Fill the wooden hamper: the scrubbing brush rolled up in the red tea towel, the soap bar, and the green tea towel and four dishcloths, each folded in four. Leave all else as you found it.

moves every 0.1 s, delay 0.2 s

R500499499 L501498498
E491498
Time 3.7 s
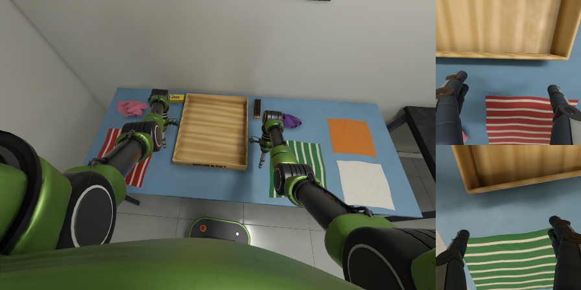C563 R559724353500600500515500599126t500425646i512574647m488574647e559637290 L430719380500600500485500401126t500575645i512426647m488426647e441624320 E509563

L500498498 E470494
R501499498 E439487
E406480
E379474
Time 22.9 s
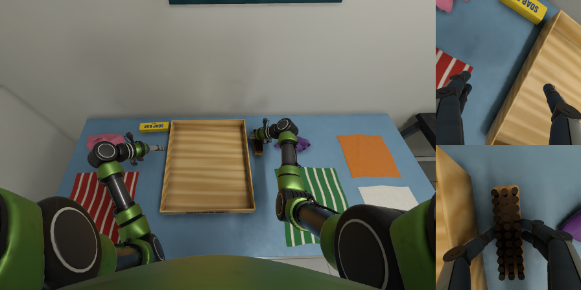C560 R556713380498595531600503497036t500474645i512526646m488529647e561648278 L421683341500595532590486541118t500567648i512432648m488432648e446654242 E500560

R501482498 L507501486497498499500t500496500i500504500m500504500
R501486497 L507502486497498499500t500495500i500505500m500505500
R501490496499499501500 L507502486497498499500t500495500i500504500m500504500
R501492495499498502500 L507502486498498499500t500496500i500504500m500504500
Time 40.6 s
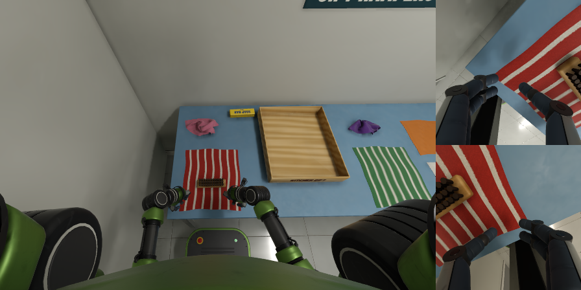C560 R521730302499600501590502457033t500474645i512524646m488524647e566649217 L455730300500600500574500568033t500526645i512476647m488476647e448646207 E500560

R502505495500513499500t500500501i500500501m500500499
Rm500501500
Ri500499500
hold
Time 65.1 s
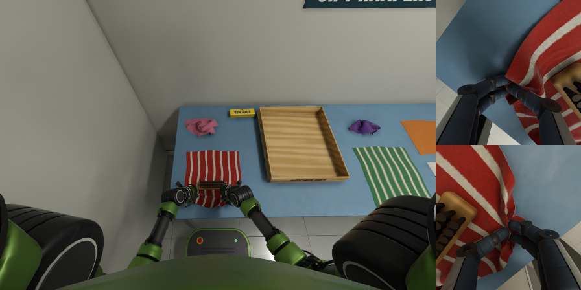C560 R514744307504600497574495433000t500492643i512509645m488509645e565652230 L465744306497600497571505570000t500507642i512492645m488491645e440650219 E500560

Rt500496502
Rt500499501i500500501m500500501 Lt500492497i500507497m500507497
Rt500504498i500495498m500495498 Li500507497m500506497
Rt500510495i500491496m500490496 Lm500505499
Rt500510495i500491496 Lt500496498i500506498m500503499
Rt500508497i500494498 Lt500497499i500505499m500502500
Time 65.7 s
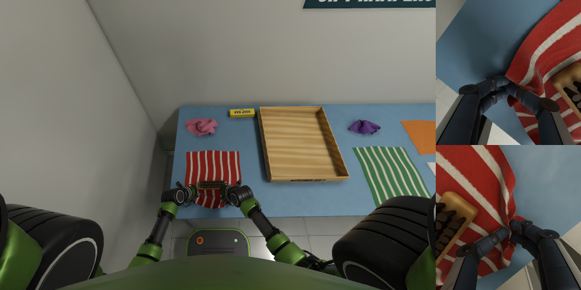C560 R514744307504600497574495433000t500492643i512509645m488509645e565652230 L465744306496600497571505570000t500505642i512493645m488495643e440650219 E500560

Rt500513493i500490496m500489495 Lt500493497i500507497m500504498
Rt500514493i500489495m500488495 Li500508497m500505498
Rt500517491i500486494m500486494 Lt500486493i500513494m500510495
Rt500517490m500486493 Lt500483491i500516493m500512494
Rt500518490i500486493m500485493 Lm500512494
Lt500484491i500517492m500512494
Ri500486493
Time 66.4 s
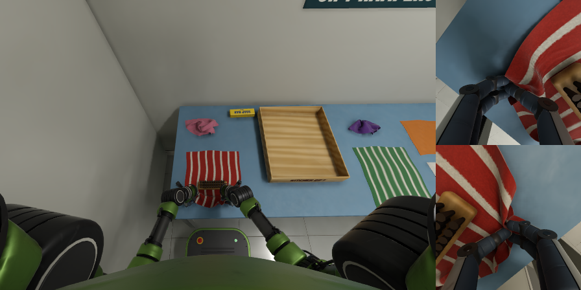C560 R514744307504600497574495433000t500494642i512506644m488506644e565652230 L465744306496600497571505570000t500503641i512493645m488498643e440650219 E500560

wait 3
R501498500 L500498500
R501495500 L499495500
R502492500 L499492500
R502491500 L498491500
R503491500 L498491501
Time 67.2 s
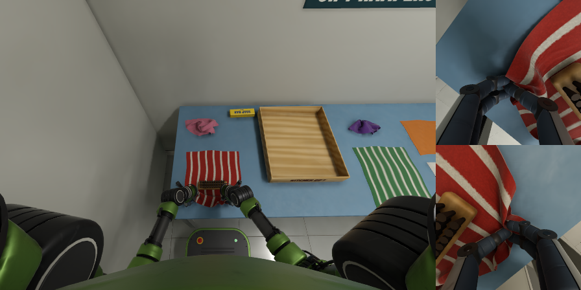C560 R514744307504600497574495433000t500495642i512506644m488506644e565652229 L465744306496600497571505570000t500503641i512494645m488498643e440650218 E500560

R504491500 L497491501
R504491501 L497491501
R504490502 L496490502
R505490502 L496490503
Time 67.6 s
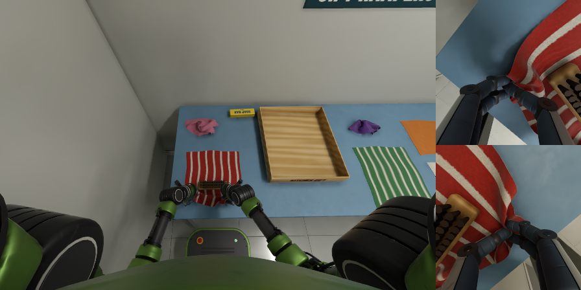C560 R515740307504600497574495433000t500495642i512506644m488506644e566652228 L464740306497600497571505570000t500503641i512494645m488498643e441650217 E500560

R506490503 L495490504
R506490503 L495490505
R507489504 L494489505
R507489504 L493489506
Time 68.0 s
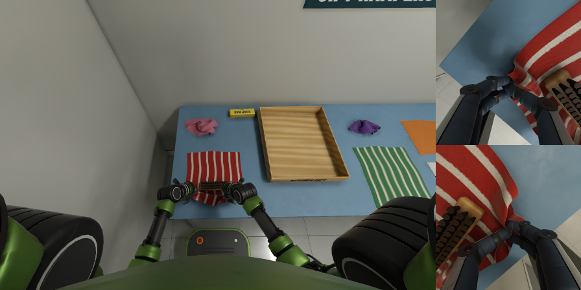C560 R517737308504600497574495433000t500495642i512506644m488506644e566652226 L463737307497600497571505570000t500503641i512494645m488498643e441650217 E500560

R507490504 L493490506
R505493502 L495493504
hold
hold
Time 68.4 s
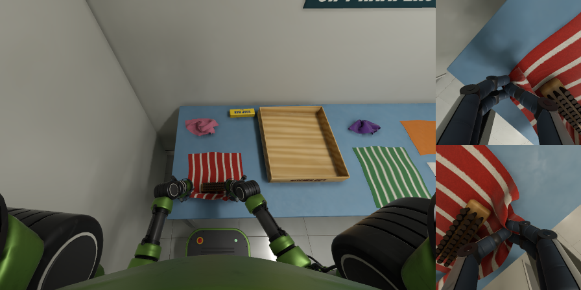C560 R519733310503600497574495433000t500495642i512506644m488506644e565651225 L460733310497600497571505570000t500503641i512494645m488498643e443650217 E500560

hold
hold
L499500500
hold
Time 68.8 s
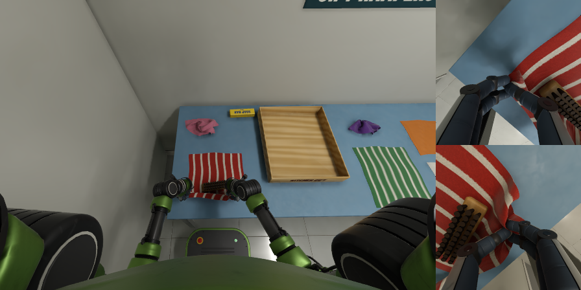C560 R519732310503600497574495433000t500494642i512506644m488505644e565651225 L460732310497600497571505570000t500503641i512494645m488498643e443650217 E500560

hold
R502499502498500500500 L500499502498500500500
R503497507496500500500 L500497506496500500500
R503495511494500500500 L499495510494500501500
R503495513493500500500 L499495512492500501500
R503495513492500500500 L499495512492500501500
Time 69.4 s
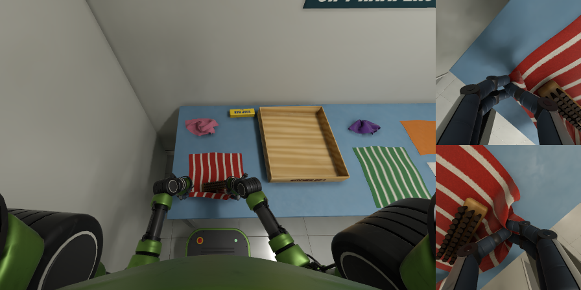C560 R520732312503600494574494433000t500494642i512506644m488505644e564652226 L460732312497600494571506570000t500503641i512494645m488498643e443651220 E500560

R503496513492500500500 L499496512492499500500
R503496512492500500500 L499496511492499501500
R504497512492500500500 L499496511492500501500
R503498512492500500500 L499497511492500501500
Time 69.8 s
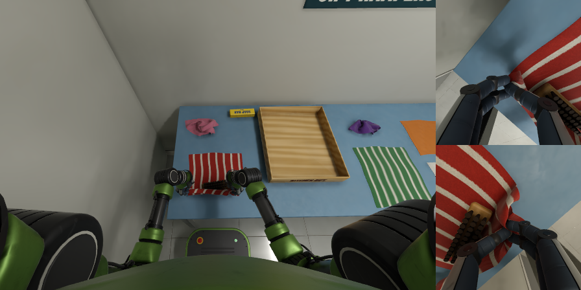C560 R520730316502599484574488434000t500494642i512506644m488505644e560653232 L460730315497599484571514569000t500503641i512494645m488498643e444652227 E500560

R503498512492500500500 L499498511492500501500t500484490
R503499512492500499500 L499500511492500501500
R503500512492500499500 L499500511492500501500
R503501512492499500500 L499501512493500501500
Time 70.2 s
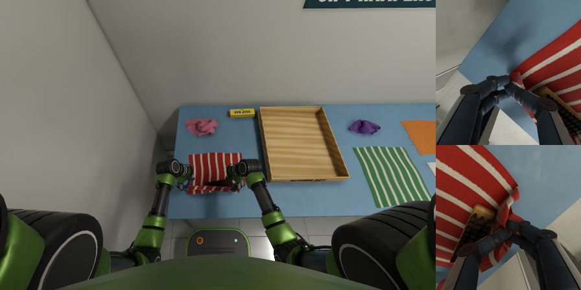C560 R521729320502597474574481435000t500494642i512506644m488505644e557654241 L460729320496597474571521567000t500503641i512494645m488498643e445654236 E500560

R503501511493499500500 L499501512493500501500
R503501511493500500500 L499502511492500501500
R503502511492500500500 L499502512492499501500
R503503512492500500500i500486493 L499502512492499501500
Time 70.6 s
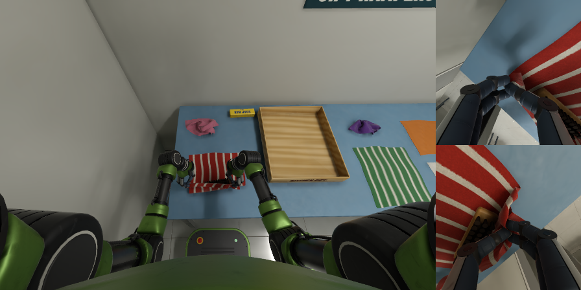C560 R521730324502594465574475438000t500494642i512506644m488505644e554654250 L460729324495594465571527565000t500503641i512494645m488498643e445654246 E500560

R503503511492500500500 L499503512493500501500
R502503511493500500500 L499503511493500501500
R502502510493500500500 L499503510492500501500
R503503509493500500500 L499503509492500501500
